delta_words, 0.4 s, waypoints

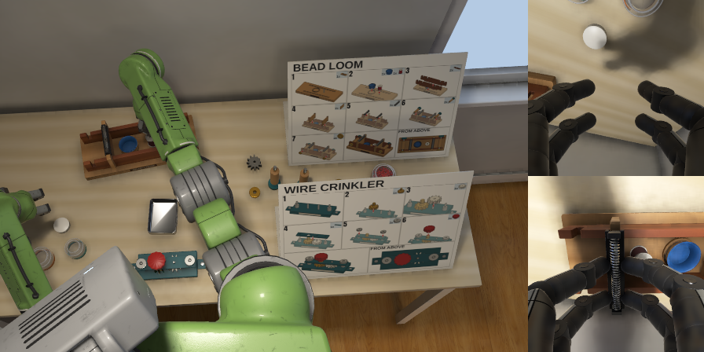R -257 1357 680, 0 100 0, -97 0 -24, 9, tips 19 -12 145, 18 13 144, -18 13 144, -18 -12 144. L -547 1321 444, -13 94 31, -91 1 -41, 39, tips 18 28 146, 18 -28 146, -18 -28 146, -18 28 146. Base. Camera 1469, 0 93 37, 100 0 0

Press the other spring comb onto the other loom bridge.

R left 2 down 6 away 9 cw 1 tipright 1 close 9t500529482i500460472m500460472r500541471 L right 0t500500500i500500500m500500500r500500500 B500500500
